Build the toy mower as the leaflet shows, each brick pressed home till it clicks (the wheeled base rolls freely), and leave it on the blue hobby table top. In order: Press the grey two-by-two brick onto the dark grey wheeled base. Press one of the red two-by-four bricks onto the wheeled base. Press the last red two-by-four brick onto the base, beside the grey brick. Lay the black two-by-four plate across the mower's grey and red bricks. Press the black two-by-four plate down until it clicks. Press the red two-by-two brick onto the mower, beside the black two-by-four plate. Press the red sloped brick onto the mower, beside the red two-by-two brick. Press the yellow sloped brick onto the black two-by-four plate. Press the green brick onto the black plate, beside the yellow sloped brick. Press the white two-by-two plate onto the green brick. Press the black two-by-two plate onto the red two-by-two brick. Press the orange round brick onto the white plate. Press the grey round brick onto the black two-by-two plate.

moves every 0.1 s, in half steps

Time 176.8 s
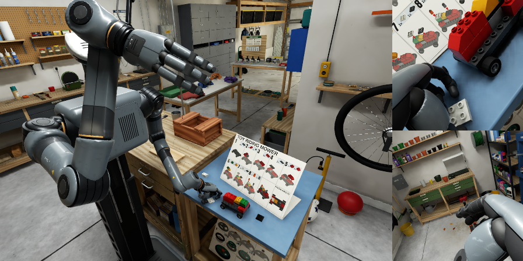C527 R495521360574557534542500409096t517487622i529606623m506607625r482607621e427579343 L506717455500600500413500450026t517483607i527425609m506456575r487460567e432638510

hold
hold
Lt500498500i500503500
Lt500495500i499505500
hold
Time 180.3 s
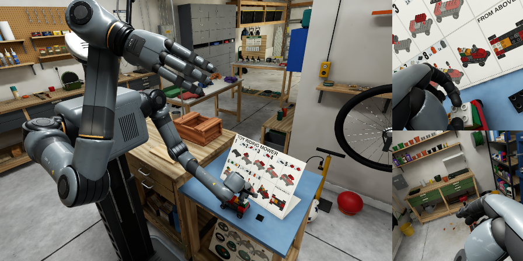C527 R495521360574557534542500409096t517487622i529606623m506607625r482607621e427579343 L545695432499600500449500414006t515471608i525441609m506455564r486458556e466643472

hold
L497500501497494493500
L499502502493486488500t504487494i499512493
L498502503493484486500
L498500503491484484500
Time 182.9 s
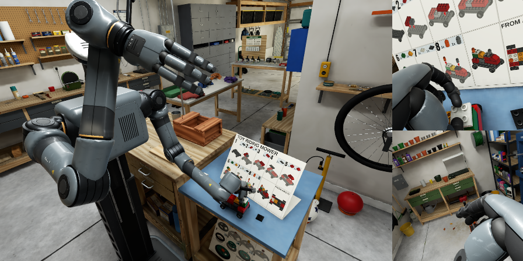C527 R495521360574557534542500409096t517487622i529606623m506607625r482607621e427579343 L545694433515599494467499406006t515471608i525441609m506455564r486458556e461644471

hold
hold
hold
L500506500499502502500e506500509
L500512500e510498514
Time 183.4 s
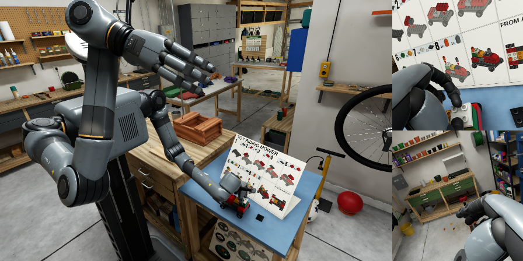C527 R495521360574557534542500409096t517487622i529606623m506607625r482607621e427579343 L545695433515599493466499406006t515471608i525441609m506455564r486458556e462644472

L501510503
hold
hold
hold
hold
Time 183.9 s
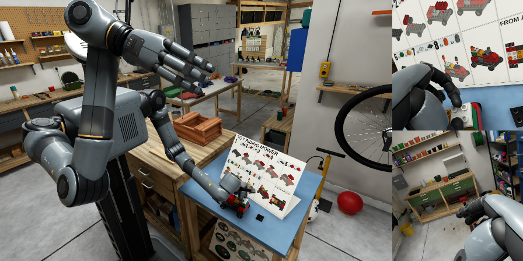C527 R495521360574557534542500409096t517487622i529606623m506607625r482607621e427579343 L545696433515599493466499406006t515471608i525441609m506455564r486458556e462644473

hold
hold
L499508502
L500512500e508498510
L500514500e513498513
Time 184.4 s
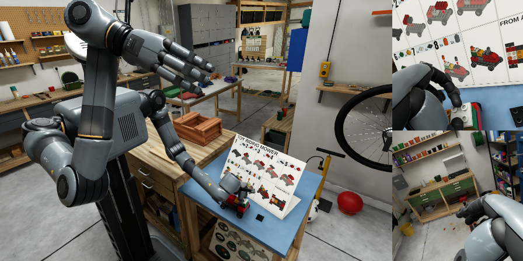C527 R495520360575557534542500409096t517487622i529606623m506607625r482607621e427579343 L545696433515599493466499406006t515471608i525441609m506455564r486458556e463644474

L499516502499500502500e509498511
hold
L499512502
hold
hold
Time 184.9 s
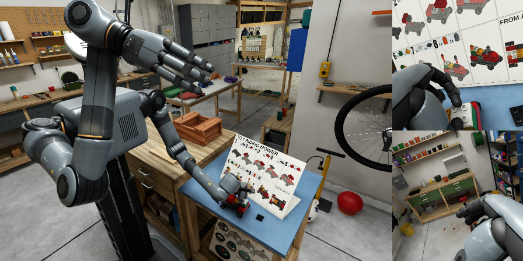C527 R495520360575557534542500409096t517487622i529606623m506607625r482607621e427579343 L545696433515599492466498406006t515471608i525441609m506455564r486458556e464644475

hold
L502516501
L500518500
L499518502
hold
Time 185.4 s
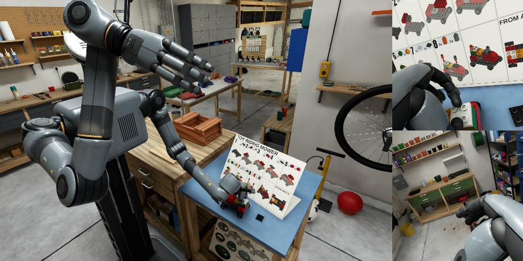C527 R494520360575557534542500409096t517487622i529606623m506607625r482607621e427579343 L545696433515599492466498406006t515471608i525441609m506455564r486458556e465644475

hold
L499510502
L499502502t507486496i499514492
hold
hold
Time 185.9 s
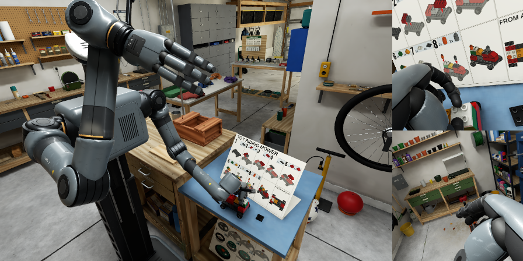C527 R495521360574557534542500409096t517487622i529606623m506607625r482607621e427579343 L545696433515599492466498406006t515471608i525442609m506455564r486458556e464644475

hold
L500500500
hold
hold
hold
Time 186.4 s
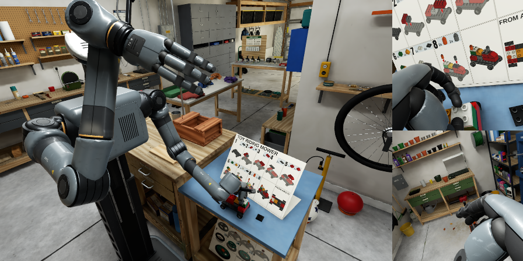C527 R495521360574557534542500409096t517487622i529606623m506607625r482607621e427579343 L545696433514599492466498406006t515470609i525441610m506455564r486458556e464644475

hold
Lt505491497i499510494
Lt501498500i500502499
Lt500501500i500499500
Lt500502500i500498500
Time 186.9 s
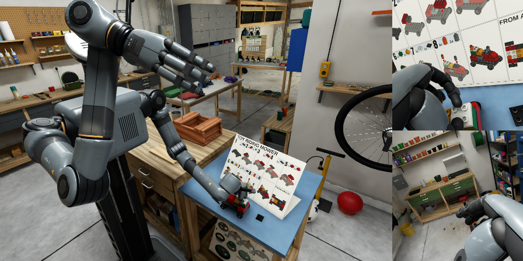C527 R495521360574557534542500409096t517487622i529606623m506607625r482607621e427579343 L545696433514599493466498406006t515471609i525441609m506455564r486458556e464644475

Lt500503500i500497500
Lt500504500i500497500
Lt501508501i501492500m500501503r500501502
Lt501513500i501488500m500501507r500501505
Lt502515500i501488499m500501507r500501505
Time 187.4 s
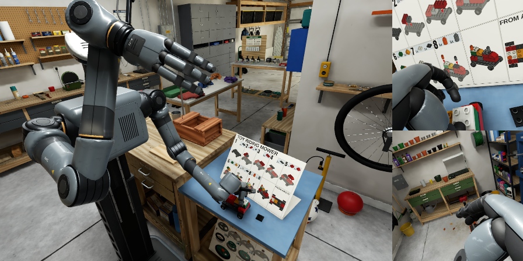C527 R495521360574557534542500409096t517487622i529606623m506607625r482607621e427579343 L545696433515599493466498406020t516480608i526430610m506456569r487459560e464644475

Lt502514499m500500506r500501506
Li500497500m500500504r500501505
Lm500500503r500501504
Lm500500502
Lr500500501
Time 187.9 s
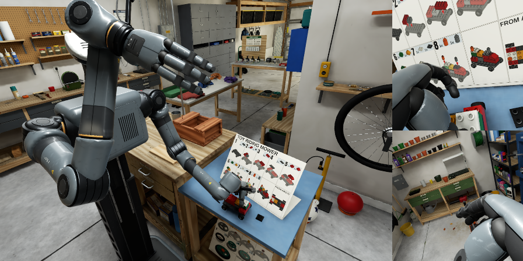C527 R495521360574557534542500409096t517487622i529606623m506607625r482607621e427579343 L545695433515599492466498406031t519488608i527425609m506456574r487460566e464644475

Lt499503498
Lt499502498
Lt499501498
L500500500500500500500t498501498
Lt498501498
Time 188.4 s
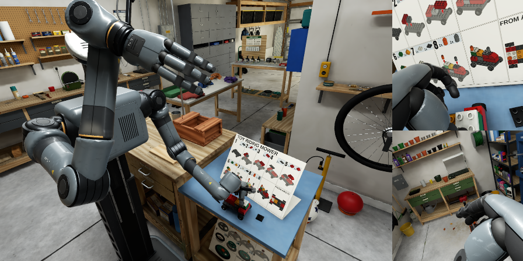C527 R495521360574557534542500409096t517487622i529606623m506607625r482607621e427579343 L545695433514599492466497406029t517486608i527425609m506456575r487460566e464644475

hold
Lt499501498
Lt500501498
Lt500504500i500497500
Lt500508506i501493505
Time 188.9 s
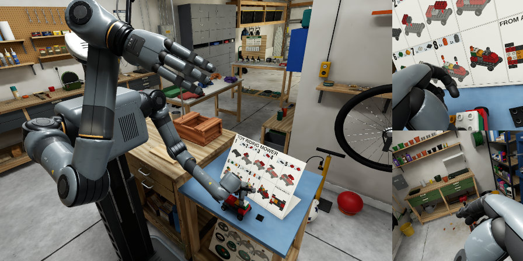C527 R495521360574557534542500409096t517487622i529606623m506607625r482607621e427579343 L545695433515599492466498406031t517487608i527423610m506456575r487460566e464644475

Lt500508506
Lt500507505
Lt500504504
Lt500504503
hold
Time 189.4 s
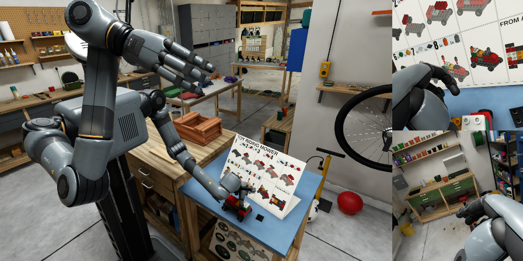C527 R495521360574557534542500409096t517487622i529606623m506607625r482607621e427579343 L545695433515599492466497406042t517496616i527418614m506456575r487460566e464644475

Lt500497500
Lt500496499
Lt500495499
Lt500498500i500505495
hold
